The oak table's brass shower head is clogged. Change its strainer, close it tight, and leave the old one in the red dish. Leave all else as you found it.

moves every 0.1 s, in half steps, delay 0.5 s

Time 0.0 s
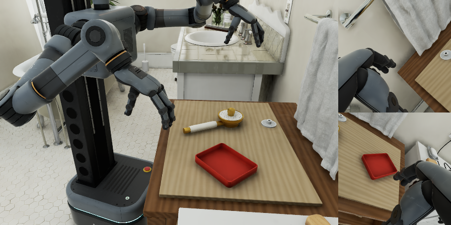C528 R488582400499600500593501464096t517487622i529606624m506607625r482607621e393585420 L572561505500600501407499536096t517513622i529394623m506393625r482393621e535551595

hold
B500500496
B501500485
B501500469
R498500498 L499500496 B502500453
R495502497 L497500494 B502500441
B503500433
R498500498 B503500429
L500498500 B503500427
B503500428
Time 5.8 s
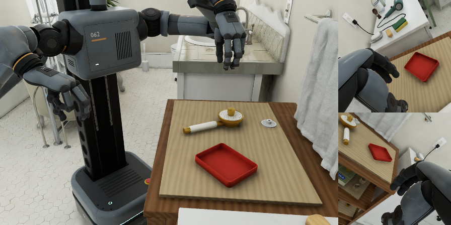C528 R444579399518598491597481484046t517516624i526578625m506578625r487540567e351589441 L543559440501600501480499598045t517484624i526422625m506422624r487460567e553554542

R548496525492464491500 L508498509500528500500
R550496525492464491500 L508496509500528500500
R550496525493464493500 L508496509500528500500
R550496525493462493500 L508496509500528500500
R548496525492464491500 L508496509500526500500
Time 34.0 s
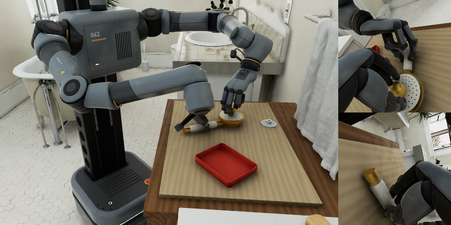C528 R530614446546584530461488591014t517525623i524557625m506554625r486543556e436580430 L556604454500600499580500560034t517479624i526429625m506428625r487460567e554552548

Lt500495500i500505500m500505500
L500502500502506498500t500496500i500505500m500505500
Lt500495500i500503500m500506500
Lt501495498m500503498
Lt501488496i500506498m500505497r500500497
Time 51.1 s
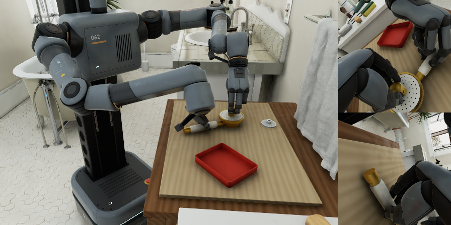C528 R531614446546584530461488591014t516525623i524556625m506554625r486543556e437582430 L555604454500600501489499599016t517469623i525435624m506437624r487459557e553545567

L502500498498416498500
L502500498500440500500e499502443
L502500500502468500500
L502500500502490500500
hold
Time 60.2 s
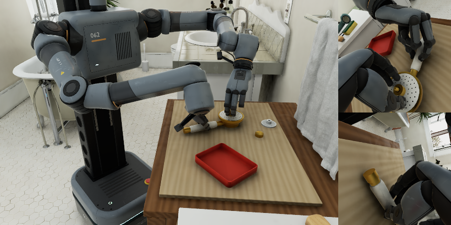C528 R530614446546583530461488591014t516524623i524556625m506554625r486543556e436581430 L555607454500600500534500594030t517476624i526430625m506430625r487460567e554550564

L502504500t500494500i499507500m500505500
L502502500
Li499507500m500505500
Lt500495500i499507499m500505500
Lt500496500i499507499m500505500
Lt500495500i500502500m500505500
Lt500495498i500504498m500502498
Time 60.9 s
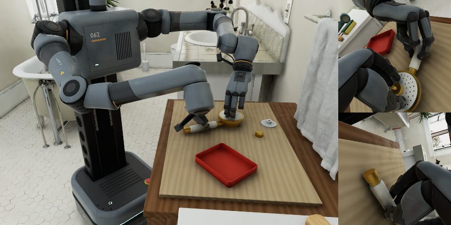C528 R530614446546583530461488591014t516524623i524556625m506554625r486543556e436581430 L555607454501600500533500594025t517474624i525433625m506433625r487460567e554549564

L502502500t501489496i499507497m500504497r500500497
Lt502484494i499510496m500507496
Lt502485495i499509497r500500497
Lr500500497
L502492498r500500497
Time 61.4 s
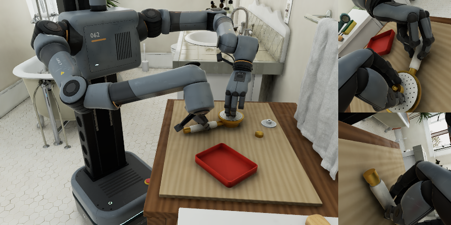C528 R530614446546583530461488591014t516524623i524556625m506554625r486543556e436581430 L555607454501600500534500594015t517469624i525438625m506438625r487460567e554549564

L502484498r500500497
L502474500
L502470500r500499497
L502466500
L500466502
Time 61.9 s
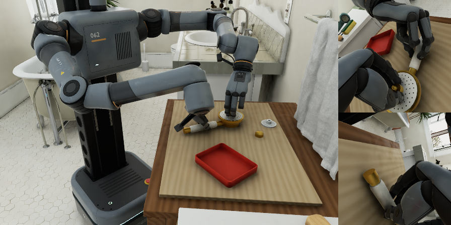C528 R530614446546583530461488591014t516524623i524556625m506554625r486543556e436581430 L555607454500600500534500594013t517468623i525439624m506438624r487459562e554549564

L499470516r500499498
L499474539
L503484567
L503496587502502502500
L502506593
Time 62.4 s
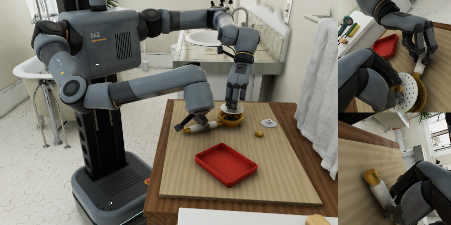C528 R530614446546583530461488591014t516524623i524556625m506554625r486543556e436581430 L555598454501600500533500594013t517468623i525439624m506438624r487458558e554547564

L500516586
L499534559
L501554535
L502564512
L502564502
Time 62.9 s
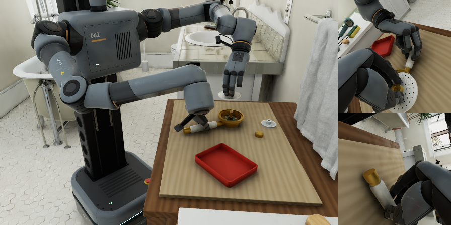C528 R530614446546583530461488591014t516524623i524556625m506554625r486543556e436581430 L555595473500600500534500594013t517468623i525439624m506438624r486458556e549539581

L502552500
L502538500e504508497
L502528498e503502495
L500520498
L500512498
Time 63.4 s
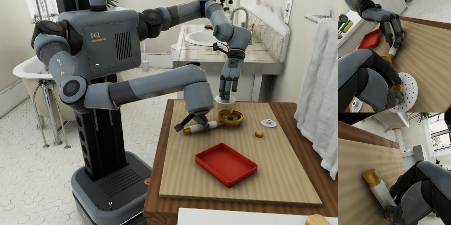C528 R530614446546583530461488591014t516524623i524556625m506554625r486543556e436581430 L555608482500600501534499594013t517468623i525439624m506438624r486458556e546539587

hold
hold
R500512498 Lt501490497i499507498m500505498
R500514498 Lt500496499i500502499m500502499
Lt500501500i500499500m500499500
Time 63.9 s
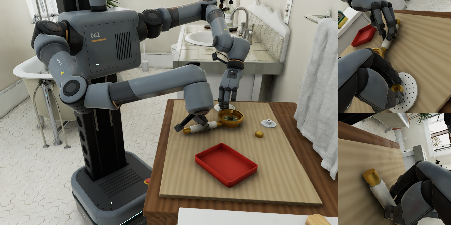C528 R530614446546583530461488591014t516524623i524556625m506554625r486543556e436581430 L555615482500600501534499594013t517468623i525439624m506438624r486458556e547540586

Rt511556467m500471478 Lt500501500i500498500
Lt500502500i500498500m500498500
L502500500t500502500i500498500m500498500
L502496500t500506500i501493500m500494500r500501502
L502490498r500501505
L502482498r500501505
L502474498r500501506
L502458498r500501505
L503446493r500501504
L502446477
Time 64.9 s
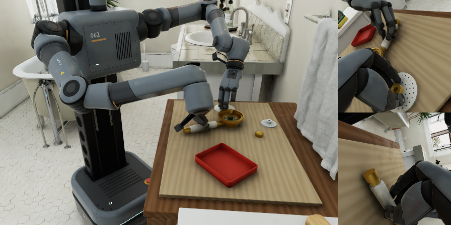C528 R530614446546583531461488591014t516524623i524556625m506554625r486543556e436581430 L555614482500600501534499594025t516474623i525433624m506432624r487458558e547540586

L502454457t500498500i500502500m500502500r500500501
L502474428t500496500i500504500m500504500
L502492408m500504500
L500502406t500496500i500504500m500504500
L500502416i500504500m500503500
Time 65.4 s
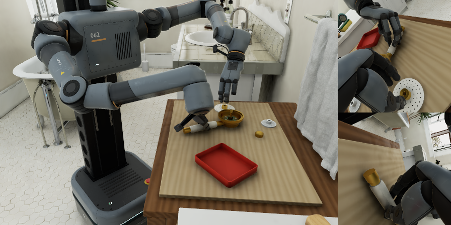C528 R530614446546583530461488591014t516524623i524556625m506554625r486543556e436581430 L555603481500600500534500594030t516476623i526430624m506430624r487460566e546537586

L503506440t501500500i500501500m500501500
L503512465t501495499i500502499m500503499r500500499e504504471
L501510484t500501500i500499500m500500501r500500501e502500487
Lt500495499i500503499m500502499r500500499
L502502500t501491497i500505499m500504498r500500497
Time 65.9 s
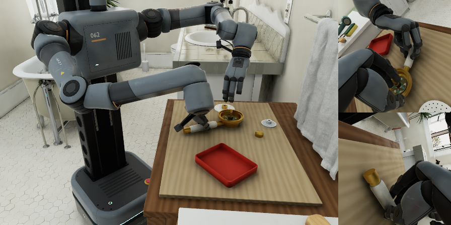C528 R530614446546583531461488591014t516524623i524556625m506554625r486543556e436581430 L555599461500600501534499594020t516471623i525435624m506435624r487460566e553546568

Lt501487496i499507498m500506497
L502504500t500504501i500497501m500498501r500500502
L502520498t500502502i500498501m500499501r500500502
L502536500498498500500t499509503i500496502m500496502r500500503
L502544500
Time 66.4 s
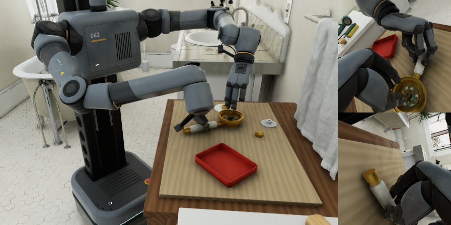C528 R530614446546583531461488591014t516524623i524556625m506554625r486543556e436581430 L555600454500600501534499594014t517468622i525438624m506437624r487460566e554547563

L502542500500500500500
L502536498
L502526498
L502514498
hold
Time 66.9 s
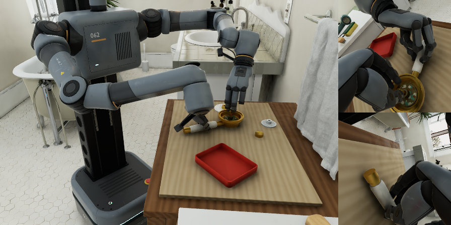C528 R530614446546583531461488591014t516524623i524556625m506554625r486543556e436581430 L555605454500600500533500594013t517467623i525438625m506438624r487460566e554549564

hold
Lt500495501i499506500m500504501
L502502500
Lt500495500i499507499m500504500
Lt500493499i500501499m500499499
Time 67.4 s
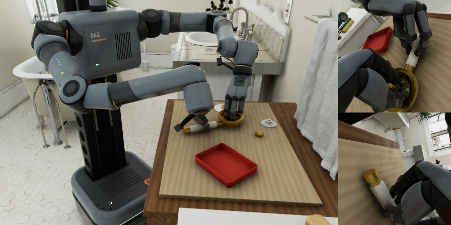C528 R530614446546583530461488591014t516524623i524556625m506554625r486543556e436581430 L555611454500600500534500594016t517470623i525437625m506438624r487460567e554552563

L502502500t501489496i499508497m500505497r500500499
Lt502480493i499513496m500510496r500500497
Lt503474489i499517494m500515494
Lt503478491i499515495m500512495r500500497
Li499514495m500510495r500500497
Lr500500497
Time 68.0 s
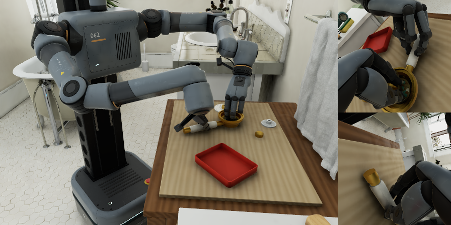C528 R530614446546583531461488591014t516524623i524556625m506554625r486543556e436581430 L555611454500600500534500594009t517465624i525439625m506439624r487460567e554551563

L502500498t503477491m500511495r500500497
L502494498
L502488498t503476490i499515494r500500497
L502482498t504475489i499516494m500512494
L502482498r500499498
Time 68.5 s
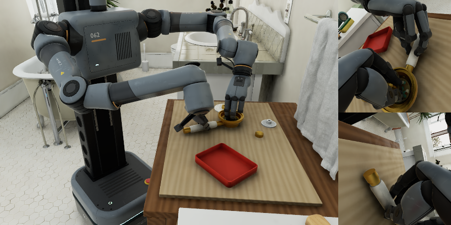C528 R530614446546583531461488591014t516524623i524556625m506554625r486543556e436581430 L555611454500600500534500594006t516464623i525441625m506441624r487460562e554551563

L502488498
hold
Lr500499499
L502498500
L502496500
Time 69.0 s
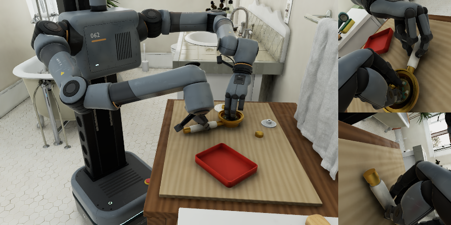C528 R530614446546583531461488591014t516524623i524556625m506554625r486543556e436581430 L555609454500600500534500594006t515463623i525441625m506441625r487460558e554551563

L502484500
L502472498
L502464498
L502460500
L502460500
L502462500e500480498
L502478500
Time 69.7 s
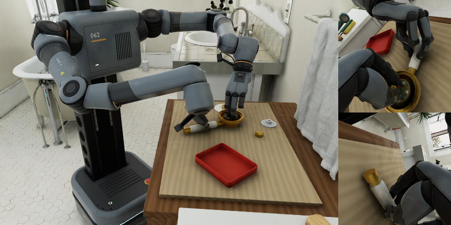C528 R530614446546583531461488591014t516525623i524556625m506554625r486543556e436581430 L555606454500600500534500594005t516463623i525441625m506441625r487458557e554550564

L502498498t506476490i499516493r500499500
hold
hold
hold
hold
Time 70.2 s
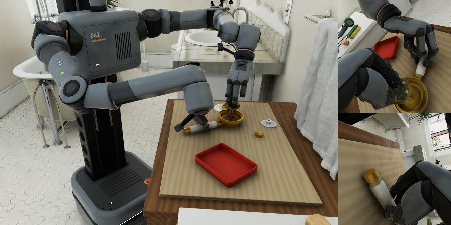C528 R530614446546583530461488591014t516524623i524556625m506554625r486543556e436581430 L555596454500600500534500594005t516463623i525441625m506441625r487458557e554546564

L502504498
hold
L502504498
hold
hold
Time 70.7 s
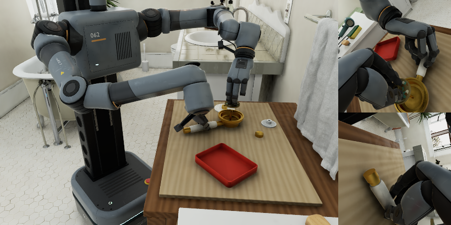C528 R530614446546583530461488591014t516524623i524556625m506554625r486543556e436581430 L555596454500600500534500594005t517463623i525441625m506442624r486457557e554546564

hold
R502508498t506532489i498480491m500484491
R500502498t501500500i500499500m500499500
R500500500t500499500i500501500m500501500
Rt500499500i500501500m500502500
Rt500499499i500501499m500503499
Rt500499499i500502499m500503499
Rt501497499i501510499m500513499r500499504
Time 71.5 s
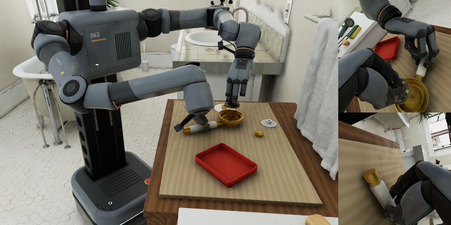C528 R530614446546583530461488591015t516524624i524556625m506554625r486543556e436581430 L555597454500600500534500594005t517463623i525441625m506442624r486457557e554546564

R500496498t501494500i502516499m500516500r500497506
R493486495t501491500i502517500m500518500r500497507
R486474491t500495501m500511501r500499505 L498498498
R479464488t500500501r500500504 L496492489
R475458487m500502500 L491486475
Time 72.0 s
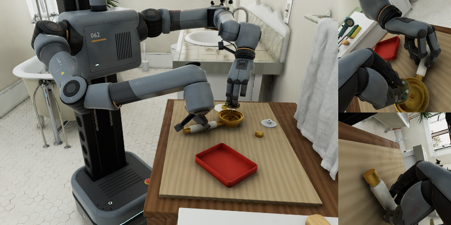C528 R530615446545584530461488591022t516521623i525560624m506558624r486543556e436581430 L556597454500600500534500594005t517463623i525441625m506442624r486457557e554546564

R468458492t500502500r500500502 L484488450
R461462499 L479496427
R445466511 L474500411
R431472524 L471500404
R430474530 L468498400e485506405
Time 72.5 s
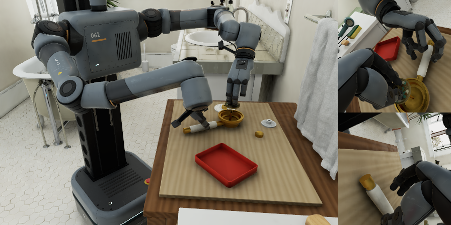C528 R527608444546584530461488591047t517514624i526578624m506578625r487540565e433579427 L555596452500600500534500594005t517463623i525441625m506442624r486457557e554546561

R436478529 L470498400e479500404
R451484522e459506490 L472500399
R468490514 L472502399
R485494507 L472502401
L474506409
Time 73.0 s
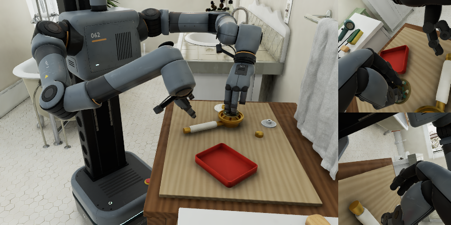C528 R513599446546584529462489592046t517515624i526578624m506578624r487540567e419583422 L549595431500600501534499594005t517463623i525441625m506442624r486457557e553550538

L480522431
L487538454
L495542476
L501536494
L500520500
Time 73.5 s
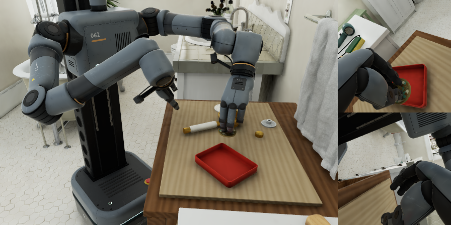C528 R503595450546584530462488592047t517515624i526578624m506578624r487540567e412584421 L541595404500600501534499594005t517463623i525441625m506442624r486457557e541550511

L500506500
hold
hold
hold
hold
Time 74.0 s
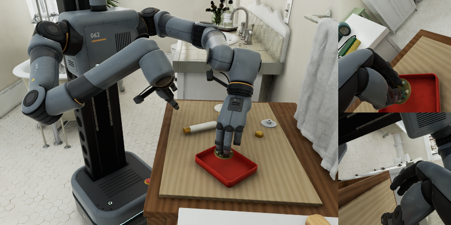C528 R504595450546584530461488591047t517515624i526578624m506578624r487540567e412584421 L539604395500600500534500594005t517463623i525441625m506442624r486457557e535555505

L498498502
hold
L500498502
hold
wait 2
L498516500
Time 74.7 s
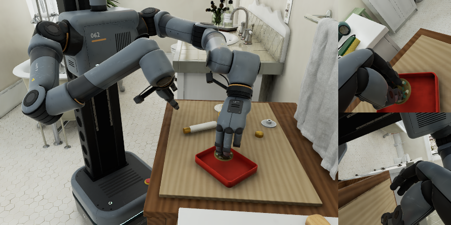C528 R504595450546584530461488591047t517515624i526578624m506578624r487540567e412584421 L539604395500600500534500594005t517463623i525441625m506442624r486457557e535555505

L498532500
L500538500t503476490
L500536500
L498530500
L498520500
L500508500e500498498
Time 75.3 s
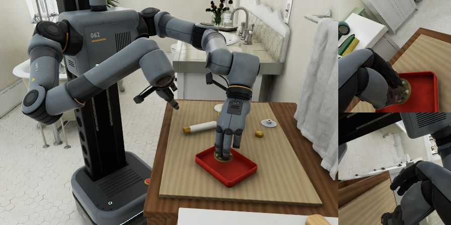C528 R504595450546584530461488591047t517515624i526578624m506578624r487540567e412584421 L538607395500600500534500594005t517463623i525441625m506442624r486457557e535556505

Le500496502
hold
hold
Lt504481493i499512496m500509496
Lt501494498i500504499m500503499
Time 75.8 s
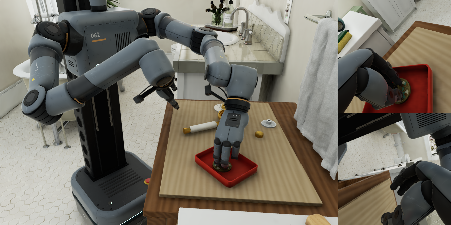C528 R504595450546584530461488591047t517515624i526578624m506578624r487540567e412584421 L538614395500600500534500594005t516464623i524442625m506442624r486457557e534559505

L500500500t500501500i500499500m500499500
Lt500501500i500499500
Lt500501500i500498500m500498500
Lt500501500i500498500m500497500
Lt500505500i501495500m500494500r500501501
Lt501506500i501494499m500494500r500501505
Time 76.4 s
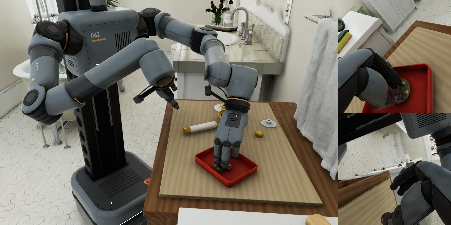C528 R504595450546584530461488591047t517515624i526578624m506578624r487540567e412584421 L538614395500600500534500594007t515465623i525441625m506441624r486457557e534559505

Lt501504500i500496499m500497500r500501505
Li500499500r500501505
Lt501500500m500501500r500501505
Lr500501504
Li500501500
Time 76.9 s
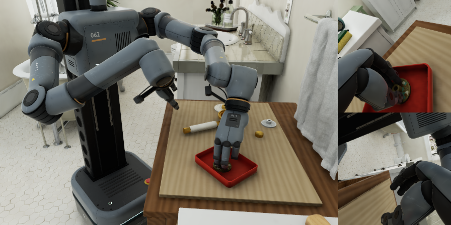C528 R504595450546584530461488591047t517515624i526578624m506578624r487540567e412584421 L538614395500600500534500594016t515469624i525437625m506436624r487458557e534559505

Lr500500502
L500498500r500500501
L500490500
L500480500
L500470500
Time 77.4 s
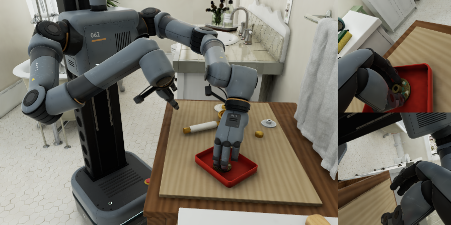C528 R504595450546584530461488591047t517515624i526578624m506578624r487540567e412584421 L538614395500600500534500594021t517472624i525435625m506435624r487460566e534559505

L503464504
L516468521500496500500
L535476542500492500500e541486543
L553488561500490502500e549486562
L563496573500488502500e549494574
L568498578500486500500
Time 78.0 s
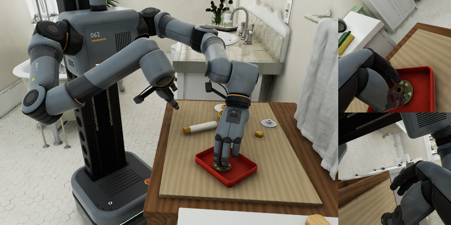C528 R504595450546584530461488591047t517515624i526578624m506578624r487540567e412584421 L539609395500600500534500594020t517472624i525435625m506435624r487460567e535556505

L566500579500486500500
L566500579500486500500
L566500579500488502500
L568500578500488502500e519490574
L568500578502486500500e514486571
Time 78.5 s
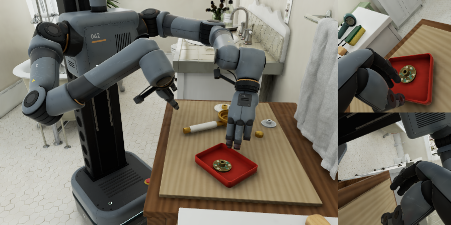C528 R504595450546584530461488591047t517515624i526578624m506578624r487540567e412584421 L551605410500600500525500597020t517472624i525435625m506435624r487460567e547554523

L568500576502486500500e509488567
L566502577500486500500e506488564
L563500571500488500500
L553500563502490502500
L539504545502492500500
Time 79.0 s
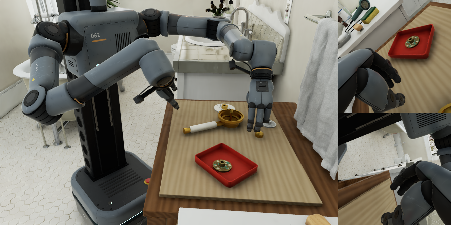C528 R504595450546584530461488591047t517515624i526578624m506578624r487540567e412584421 L569605431500600499513501599020t517472624i525435625m506435624r487460567e554552543

L524506528500494500500
L511504514
hold
hold
L500500498
